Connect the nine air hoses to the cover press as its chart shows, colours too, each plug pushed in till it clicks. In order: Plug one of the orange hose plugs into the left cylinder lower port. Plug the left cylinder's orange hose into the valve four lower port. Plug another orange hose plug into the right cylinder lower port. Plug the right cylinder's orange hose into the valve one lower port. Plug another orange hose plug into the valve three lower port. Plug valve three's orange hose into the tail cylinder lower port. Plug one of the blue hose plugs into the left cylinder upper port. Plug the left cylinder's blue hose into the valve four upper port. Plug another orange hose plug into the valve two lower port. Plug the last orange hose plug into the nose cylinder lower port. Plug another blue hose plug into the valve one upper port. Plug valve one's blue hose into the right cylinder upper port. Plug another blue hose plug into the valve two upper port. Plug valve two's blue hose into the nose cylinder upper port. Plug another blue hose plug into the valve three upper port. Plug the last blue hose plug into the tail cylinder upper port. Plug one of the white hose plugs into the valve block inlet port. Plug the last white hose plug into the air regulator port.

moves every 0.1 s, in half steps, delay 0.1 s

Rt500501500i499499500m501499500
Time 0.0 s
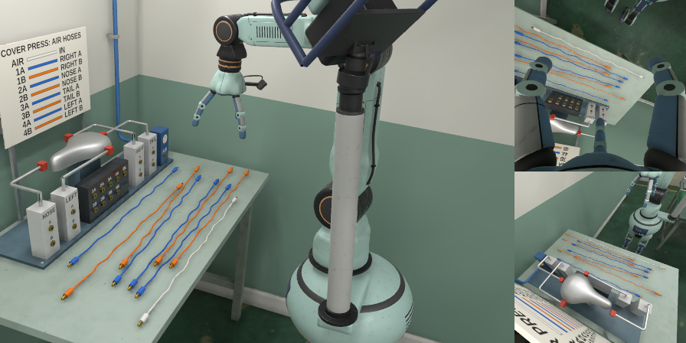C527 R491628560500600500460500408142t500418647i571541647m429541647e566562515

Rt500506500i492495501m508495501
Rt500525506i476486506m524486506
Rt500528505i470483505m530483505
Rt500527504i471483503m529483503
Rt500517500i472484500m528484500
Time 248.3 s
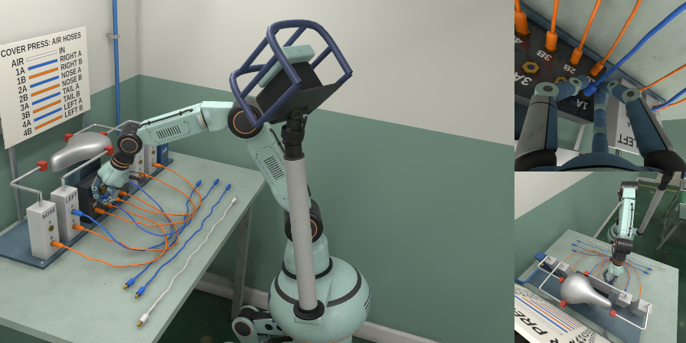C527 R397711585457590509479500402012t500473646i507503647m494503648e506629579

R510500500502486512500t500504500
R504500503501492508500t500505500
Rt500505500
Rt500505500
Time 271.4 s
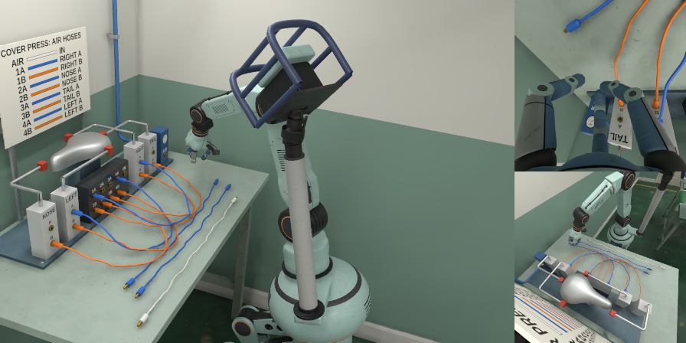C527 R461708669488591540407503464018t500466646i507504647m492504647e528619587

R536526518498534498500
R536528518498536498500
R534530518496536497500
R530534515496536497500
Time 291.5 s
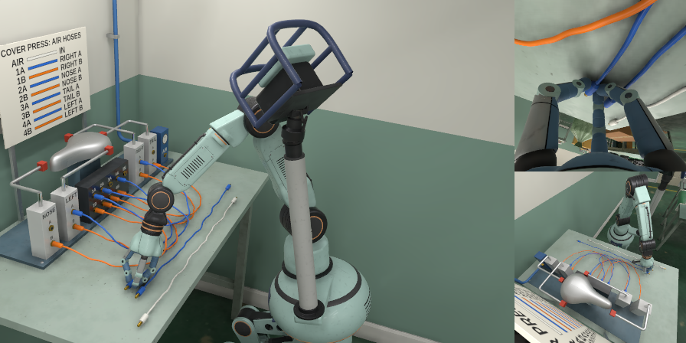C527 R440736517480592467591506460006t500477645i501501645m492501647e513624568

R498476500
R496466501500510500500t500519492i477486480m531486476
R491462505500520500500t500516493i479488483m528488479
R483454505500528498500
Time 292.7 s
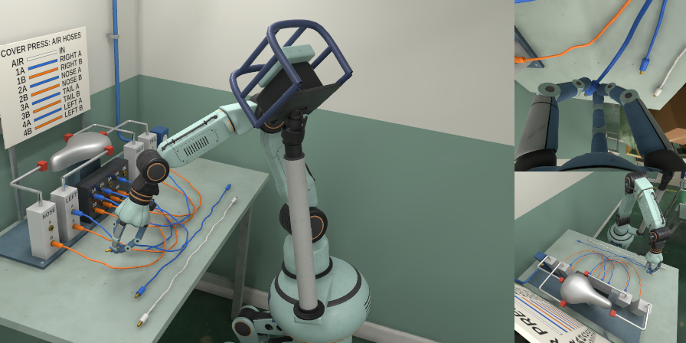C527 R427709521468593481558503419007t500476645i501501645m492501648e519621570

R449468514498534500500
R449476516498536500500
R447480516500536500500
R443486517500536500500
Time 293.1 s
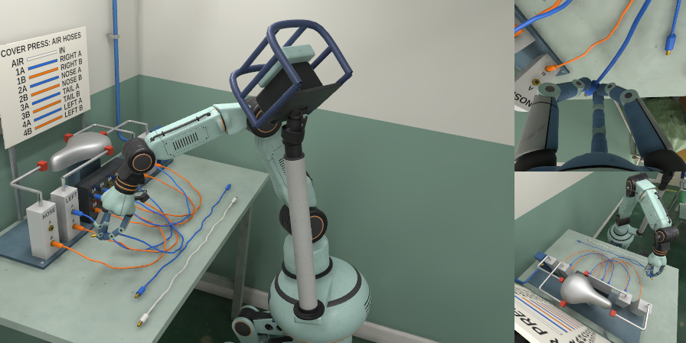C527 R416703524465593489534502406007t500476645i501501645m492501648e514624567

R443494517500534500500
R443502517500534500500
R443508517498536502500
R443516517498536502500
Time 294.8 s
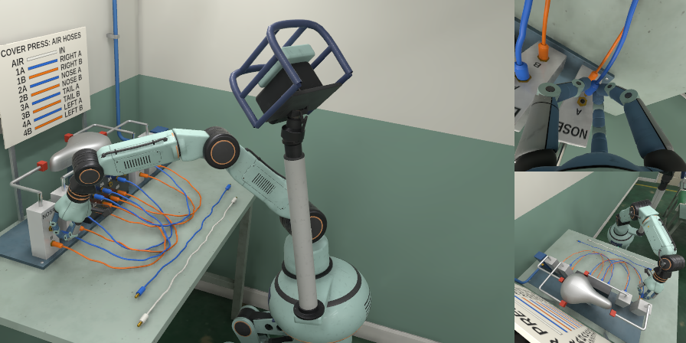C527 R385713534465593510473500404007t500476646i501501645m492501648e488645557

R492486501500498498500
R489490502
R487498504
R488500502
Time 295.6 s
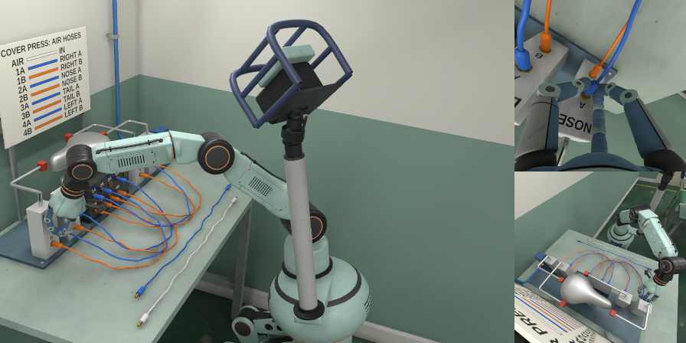C527 R381711535466594509474500403007t500476646i502501645m492501647e485649557

R485502504t500520491i476486479m531486476
R483502505t500523489i473485475m533485472
R483504505t500525487i471484472m536483468
R485502504500500502500
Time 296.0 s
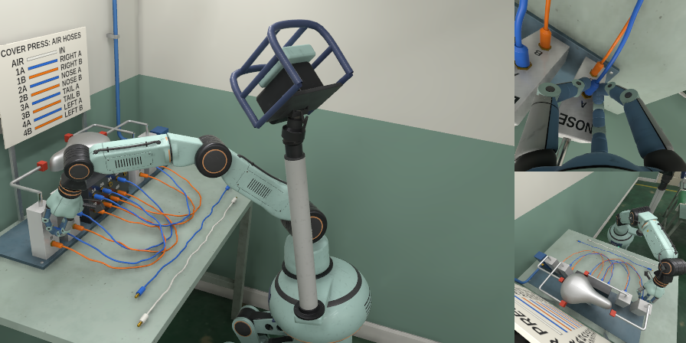C527 R380711535466594510474500404006t500476646i502500645m493500647e483652556

hold
R491502503
R496502501
hold
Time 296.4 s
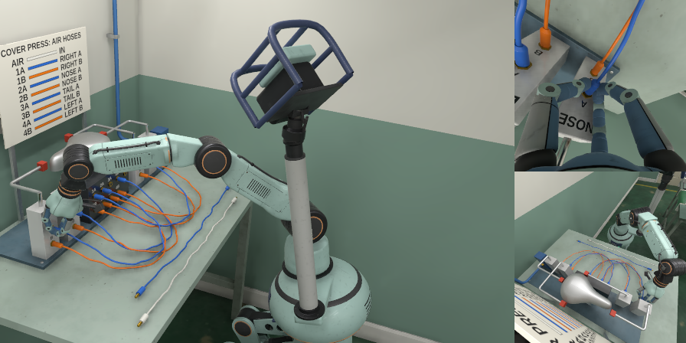C527 R379711535466594510473500404006t500477645i503500645m493501647e483652556

hold
Rt500506497i485492489m519492487
Rt500485500i504503502m500503500
Rt500486499i504503501m500503499
Rt500486499
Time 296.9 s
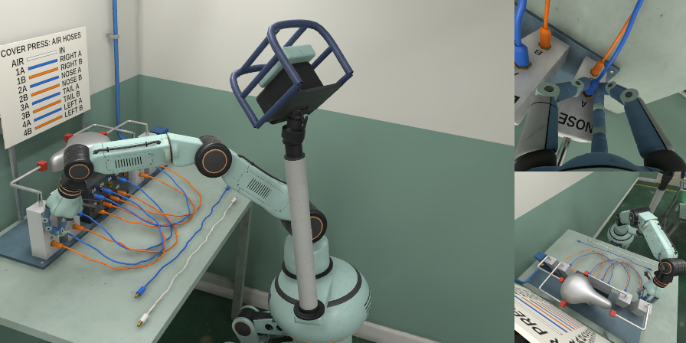C527 R379711535466593509473500404009t500474645i504500646m493501647e483652556

Rt500496500i501502500m501502499
Rt500503501m500502499
Rt500506501m499503499
Rt500506501m498502500
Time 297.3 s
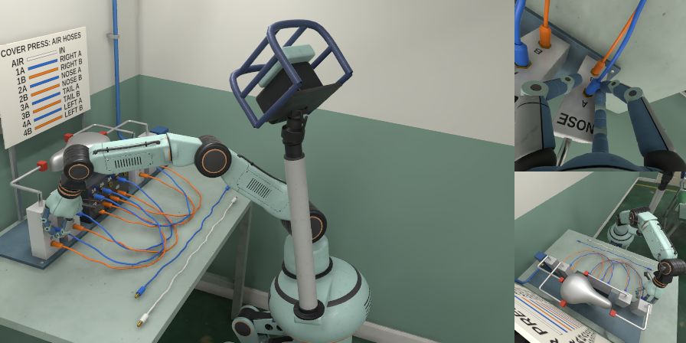C527 R379711535465593509474500404020t500463645i508504647m494504646e483652556

hold
Rm496499501
Rm496498502
Rm496496503
Rt500503501i496498500m503497501
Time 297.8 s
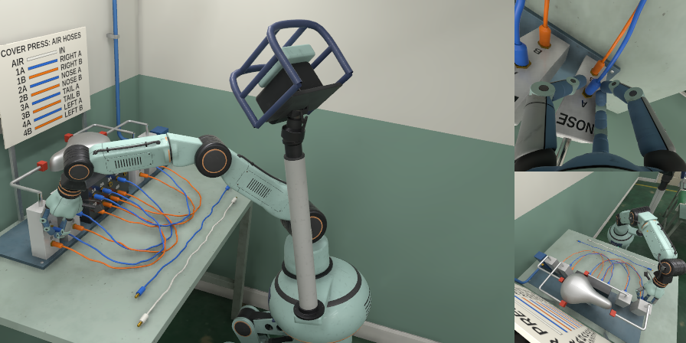C527 R379712535465593509474500403017t500469646i508504647m492505647e483652556

R506500499499496504500i496498500m505497499
R517500497501492508500t500504501
R525498494502490511500t500505500
R525500494504488515500t500505500
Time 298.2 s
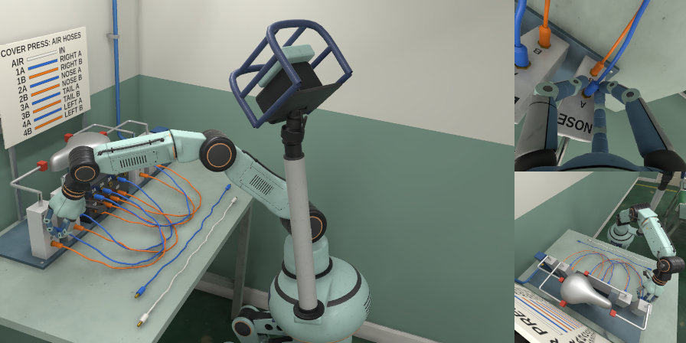C527 R381711535461592509478500403012t500472647i506503648m493503648e486648557

R519500497504486515500t500506500
R512500500502486512500t500506500
R506500501501492508500t500506500
R502500502t500506500
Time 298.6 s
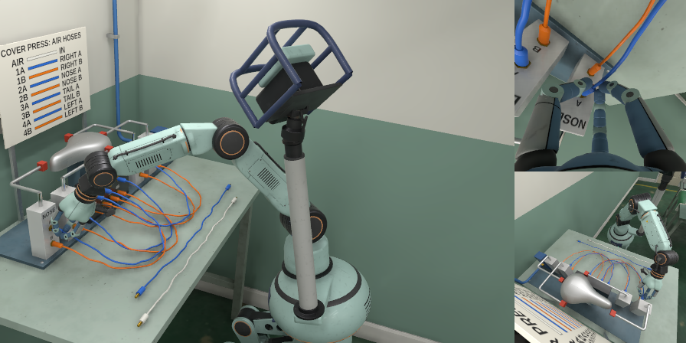C527 R384711534451587506487500401008t500479647i506503648m493503648e494639560

Rt500506500
Rt500501499i497499498m504499498
Rt500506497i489494494m512494494
Rt500507497
R498500502
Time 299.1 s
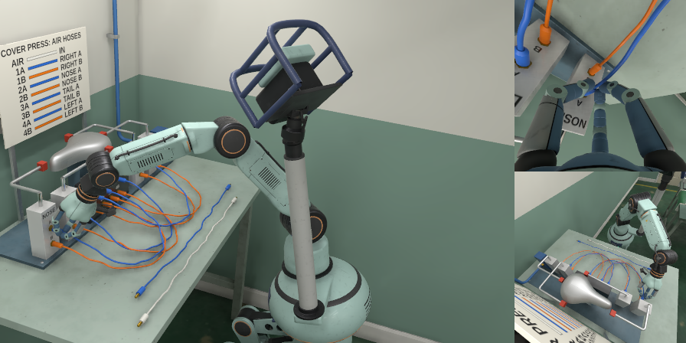C527 R384711534451587506487500401005t500482647i506503647m494503648e495638561

R493500503
R487502506
R482502509
R478502509
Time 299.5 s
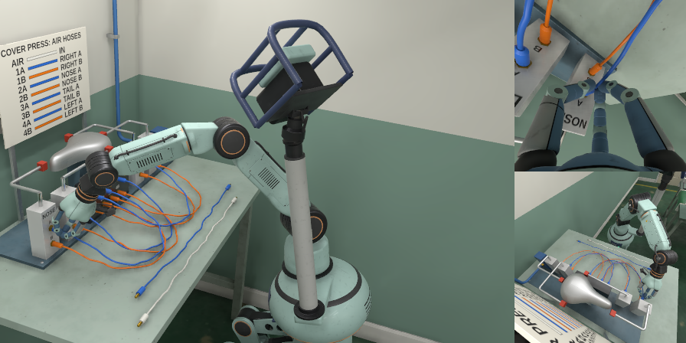C527 R384711535451587506487500401003t500484647i506502648m495502648e494639561

R476502508
R474500508
R472500510
R472502508
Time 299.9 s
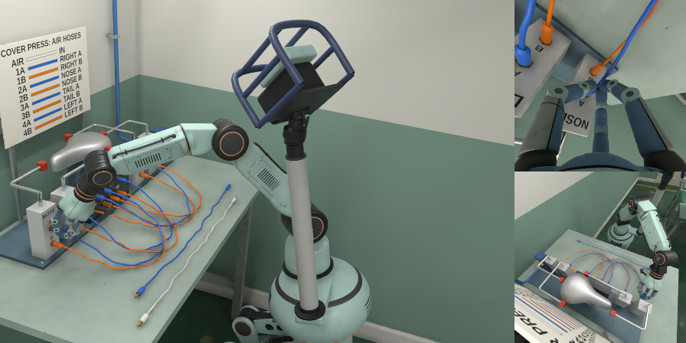C527 R383711535452587506487500401003t500485646i508502649m497504647e493640561

hold
R481506503
hold
R483506503
R494504499
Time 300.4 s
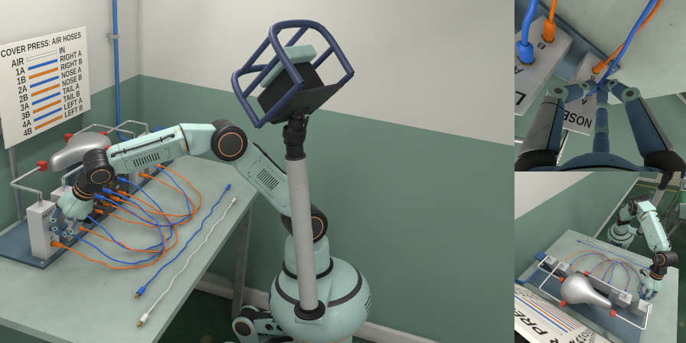C527 R382711536451587506486500401004t500485646i509502649m498505647e492640561

R505504495
R505502495
hold
hold
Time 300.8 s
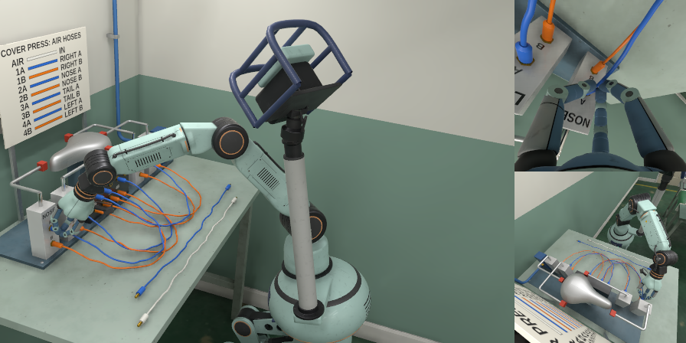C527 R383711535451587506487500401003t500484646i508501648m497503647e494639561

Rt500493500i499503498m496501499
Rt500478498
Rt500482495
Rt500477497
Rt500494501
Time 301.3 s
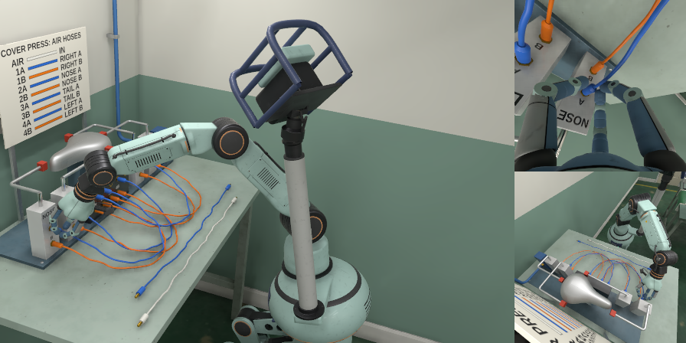C527 R383711535451587506487500401016t500468645i507504647m493504647e494639561

Rt500500504
Rt500506503m501500500
Rt500505501
hold
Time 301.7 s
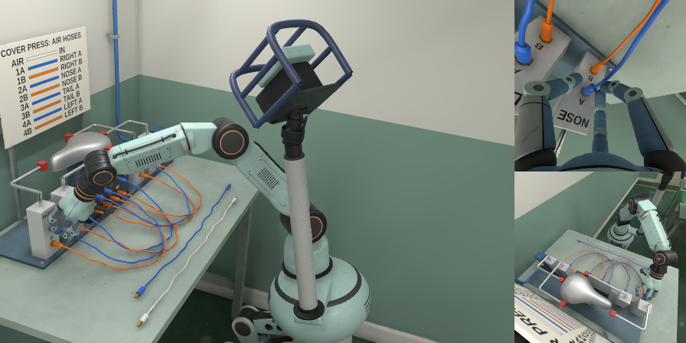C527 R383711535451587506487500401020t500463646i507504647m492504647e494639561

hold
hold
R505492497
R511482494
R522476489500494500500
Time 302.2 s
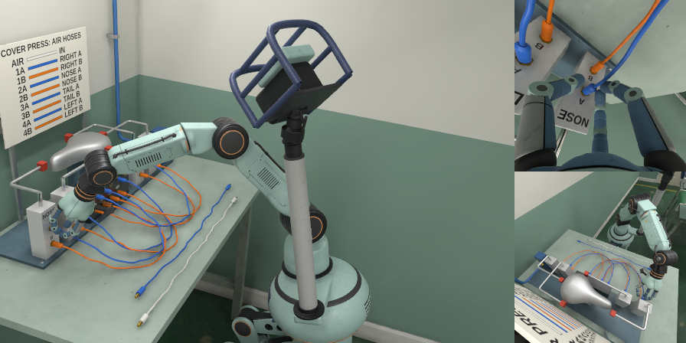C527 R383710535451587506487500401018t500466646i507504647m493504647e494639561

R534474487500488498500
R547476485500478498500
R554480480501468496500
R558486479503466496500
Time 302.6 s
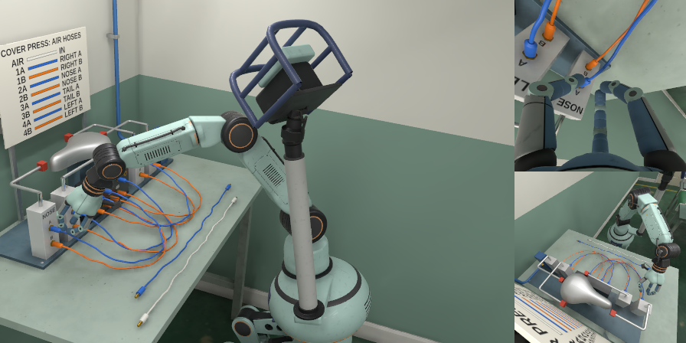C527 R390705532451587501497500400018t500466646i507504647m493504647e501633563

R558490479503464496500
R560496477501464494500
R558500477501464494500
R558504477503464496500
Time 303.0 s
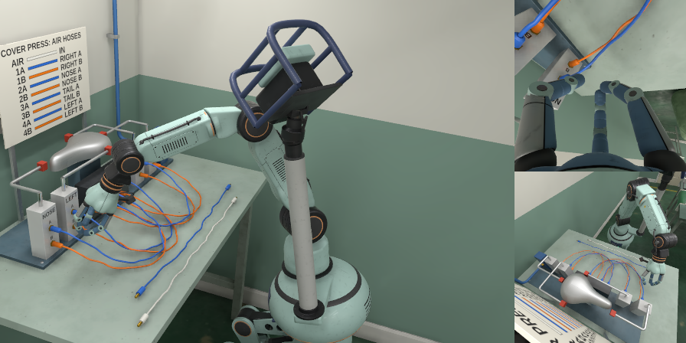C527 R404703527454588490524501403018t500466646i507504647m493504647e510626567

R560506477503464496500
R558510477503464496500
R556514477503464496500
R556518477503464496500
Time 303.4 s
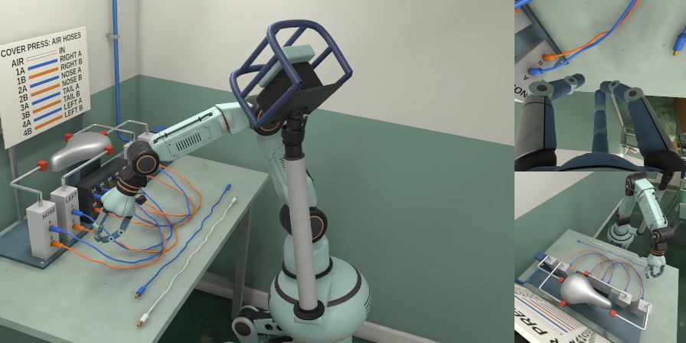C527 R417704522460590480549503413018t500466646i507504647m493504647e517622569

R556520479503464496500
R556522479503464496500
R554526478503464496500
R552530480504464499500
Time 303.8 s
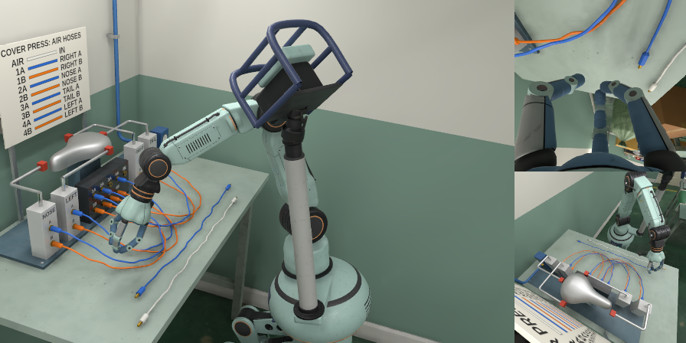C527 R430708517468591473571504430018t500466646i507504647m493504647e522620571

R550534480504464499500
R548538481504464499500
R543540483502464498500
R535538485502470498500
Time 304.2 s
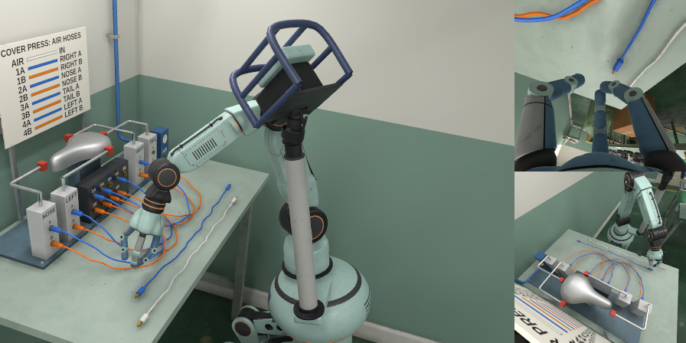C527 R441716513477592468587505452018t500466646i507504647m493504647e523620571

R526532490502478498500
R517526493502486498500
R511520496
R506510499
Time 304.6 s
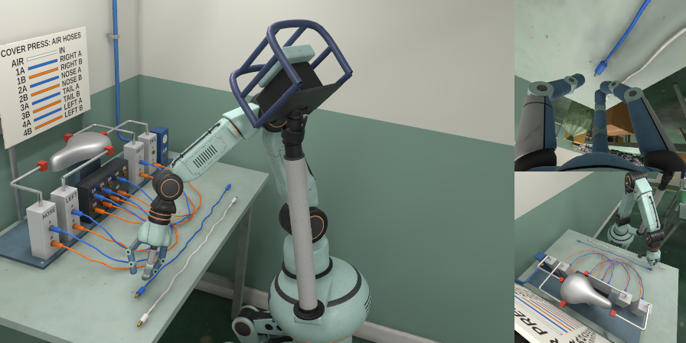C527 R447723510484593466595505468018t500466646i507504647m493504647e522620570

R502502500
hold
hold
hold
R500516500
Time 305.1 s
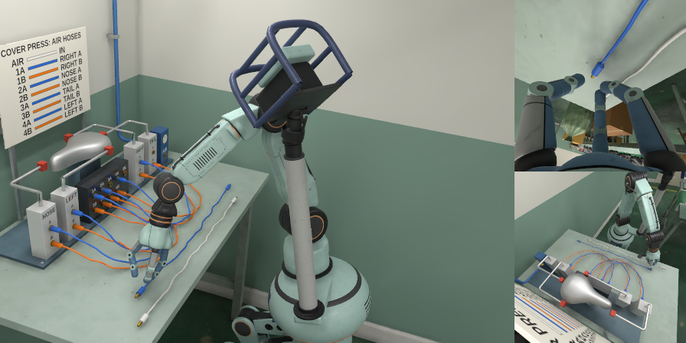C527 R448724510484593466595505469018t500466646i507504647m493504647e521621570

R502534498498502502500
R502544498
R500546498500502500500
R500536500
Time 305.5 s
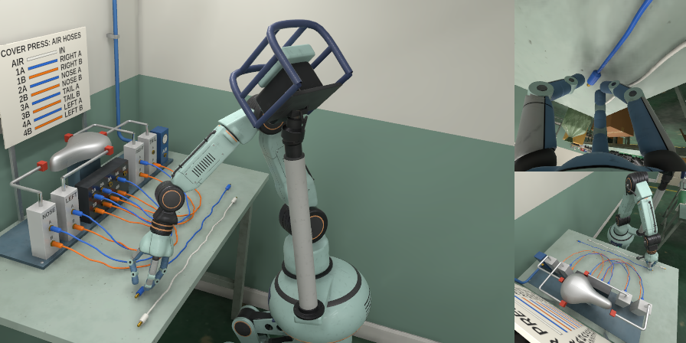C527 R449732510483592466594505468018t500466646i507504647m493504647e519622569

R500524500
R500510500
Ri504502503
Ri507503504
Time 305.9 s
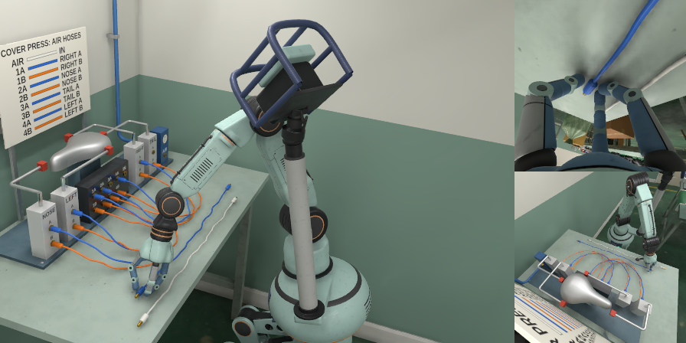C527 R448736510483592466594505467017t500466646i504503644m491504647e516623567

Ri510504506
Ri513506507
Ri514506507
Ri516507508
Ri518507508
Rt500504500i499499501m505498499
hold
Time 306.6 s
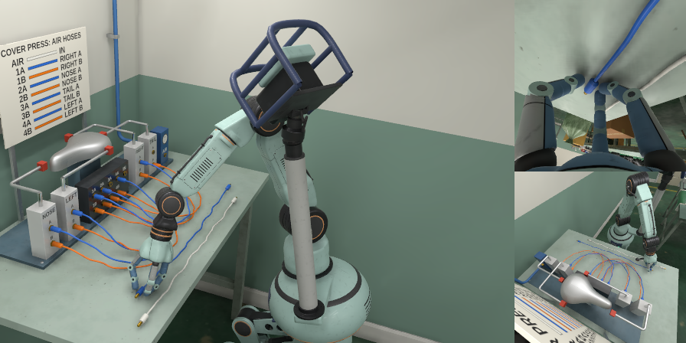C527 R448735510483592466594505467017t500466646i505503646m491504647e517623568

Rt500504501
Rt500504500
Rt500504500
Rt500505500
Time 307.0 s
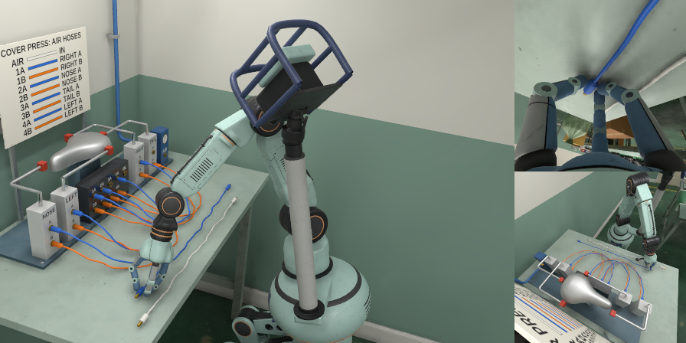C527 R448735510483592466594505467012t500471647i503502645m491504648e516623568

Rt500505500
Rt500501500
Rt500510496i489493492m518491489
Rt500520490i478487481m529485477
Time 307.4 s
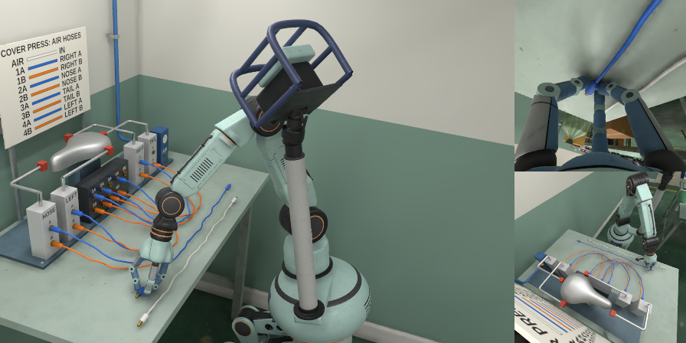C527 R448735510482592466594506467011t500473647i503502646m491504648e516623568

Rt500527486i471483472m536481467
hold
Rm535483469
R502502500
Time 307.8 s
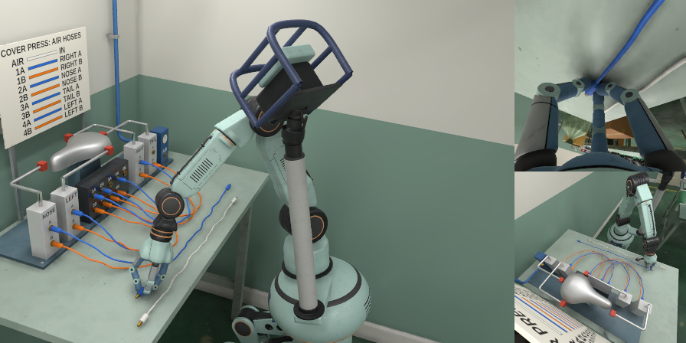C527 R448736509483592466594505467006t500476645i502500644m493501647e516623567

R502492500
R500476502500502500500
R491458507500510500500t500519491i477487481m529487477
R483450516500520500500t500516493i479489484m527488480
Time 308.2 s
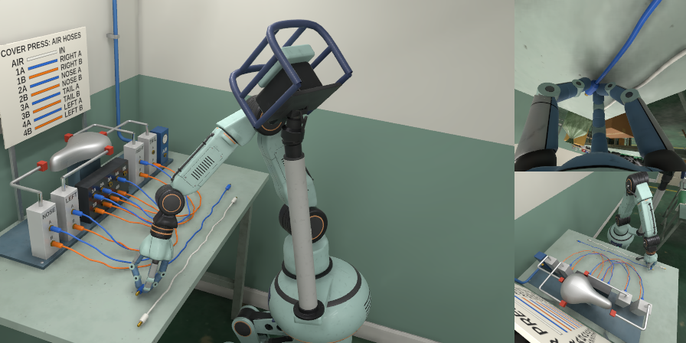C527 R448732510482592466594505465006t500476645i502500644m493501647e518622568

R475442528500528498500
R473436542500532498500
R469436554500536500500t500517493
R470444560500536498500
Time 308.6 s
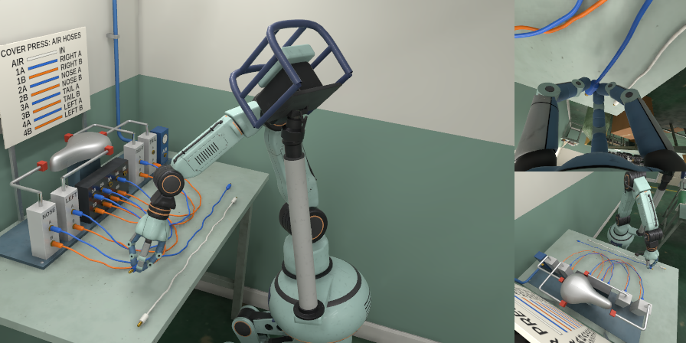C527 R443719517476592470584504446007t500476645i502501645m493501647e524620572

R469452566500536498500
R470458570500536500500t500520491i476487480m530486476
R472464572500536500500t500518491i477488481m528487478
R471468576500536498500
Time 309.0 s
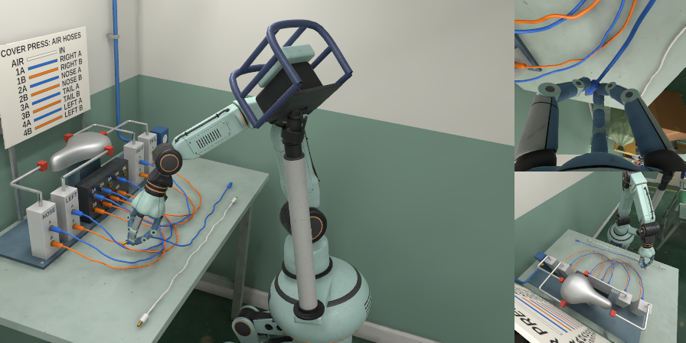C527 R436709532470593477566503425006t500476645i502501645m493501647e529618575

R471474578500534498500t500518492
R471476580500536500500
R473480581500536500500
R473486581500536500500
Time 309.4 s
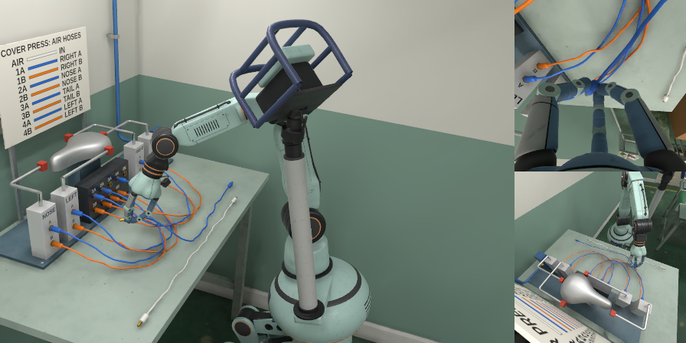C527 R429703550466593485543502410006t500476645i502501645m493501647e531617577

R473492581500536500500
R474494583500536498500t500521490i475486478m531485474
R474496583500536498500t500519491i476487480m530486476
R470500582500536500500t500517493i479488483m527488480
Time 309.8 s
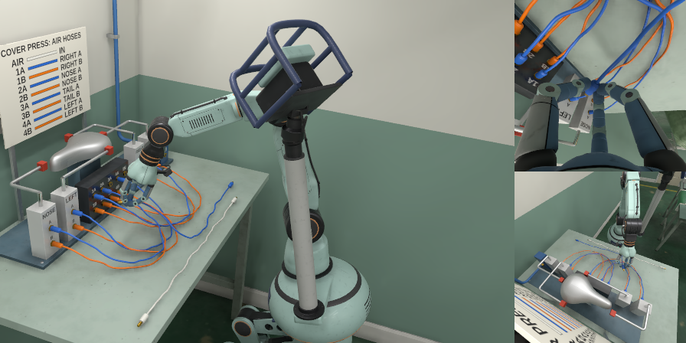C527 R423701568464593494517501402006t500476645i502501645m493501647e529618578

R470506582500536500500t500519491i476487480m529486476
R472512583500536500500t500518492i477488482m528487478
R471516580500536500500t500519491i476487480m530486476
R469520576500534500500t500522489i474485476m532485472
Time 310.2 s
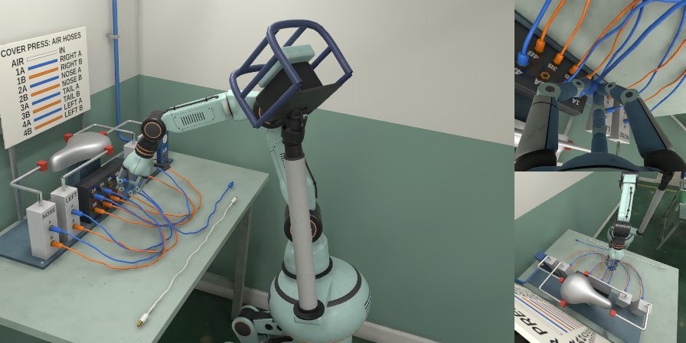C527 R416703587464593503490500400006t500476645i502501645m493501647e523620579

R470528570500530500500t500524487i471484473m535483469
R472534562500526500500
R474534548502516502500t500522489i473485476m532485472
R481530531t500516493i479488483m527488480
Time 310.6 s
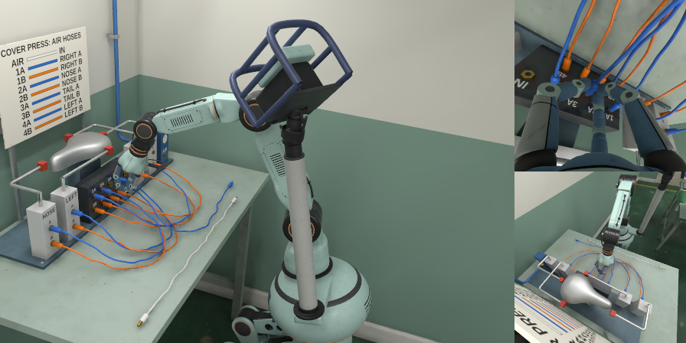C527 R409709602466593510469499405006t500477645i502501644m493501647e514624582

R489522516
R493514507
hold
R500500502500500500500
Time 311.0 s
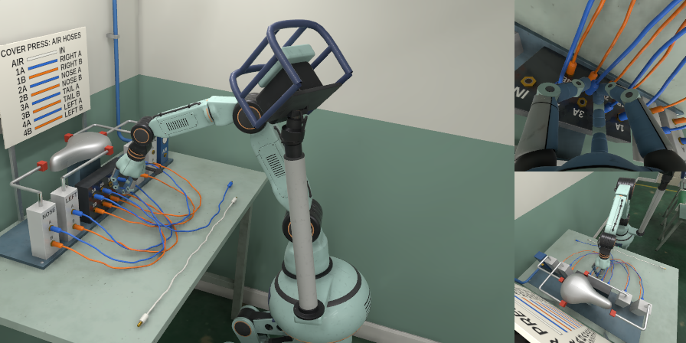C527 R407714605465593511469499405007t500476645i502501645m493501647e510627583

hold
R500500500
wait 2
R496490501500496500500
R489482502500494500500
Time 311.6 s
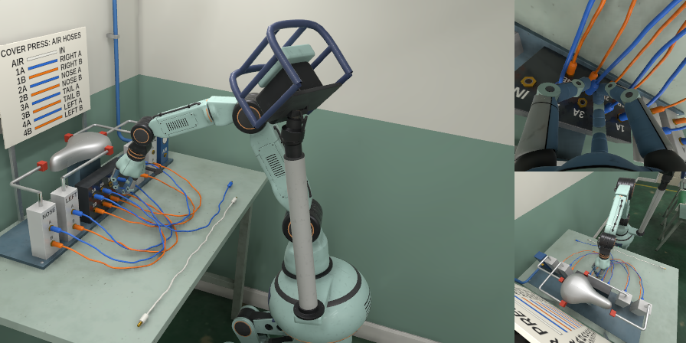C527 R407714605465593511469499405007t500476645i502501645m493501647e510627583

R487488504
R489498504502498500500
R489500504
R489500504
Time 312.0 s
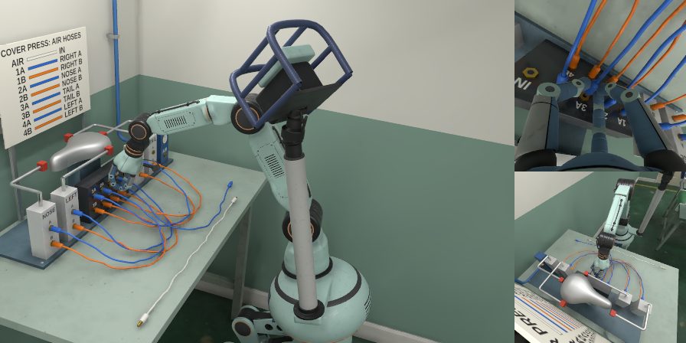C527 R404711606465593510471500404007t500476645i502501645m493501647e509628584

R489500504
R489500502
R487502504t500520491i476487480m530486476
R483504505t500522489i473486476m532485472
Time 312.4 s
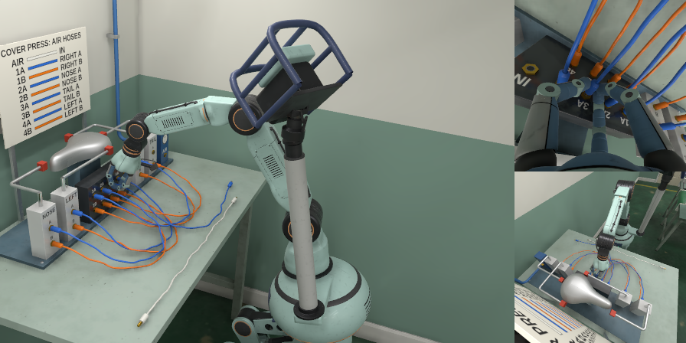C527 R403711606465593511472500404007t500476645i503500645m493501647e507629584

R481504505t500525488i470484473m534483469
R483502505t500525487
hold
hold
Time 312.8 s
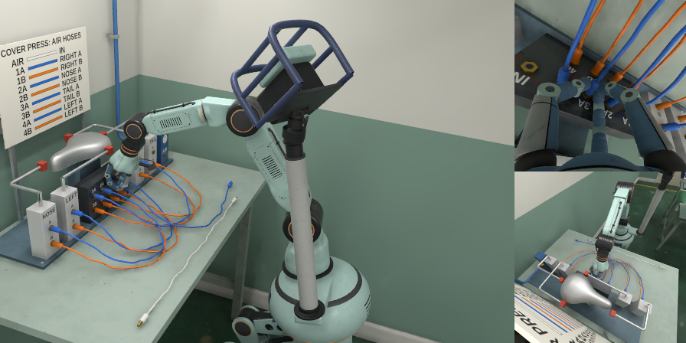C527 R401711607465593511471500404006t500476645i503500645m494501647e505630585

R489502502i470484472
R493502503
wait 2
Rt500505497i485493490m518493488
R491502503t500485500i504504502m499503500
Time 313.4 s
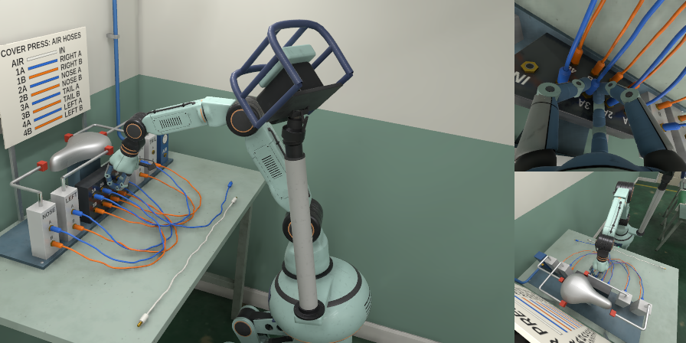C527 R401711607465593511471500404006t500476645i503500645m494501647e505630585

Rt500486499
Rt500485499i502504501
Rt500497500m499502499
Rt500504501m498502500
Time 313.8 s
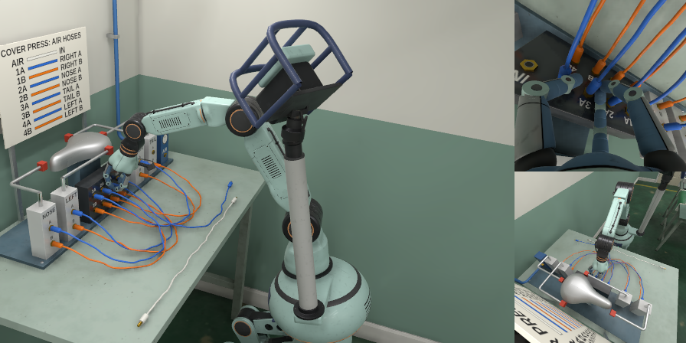C527 R400711607464593511472500404020t500461644i508504647m494504647e505630585

Rt500507501m496503500
Rt500506501m495503501
Rm494503502
Rm492502503
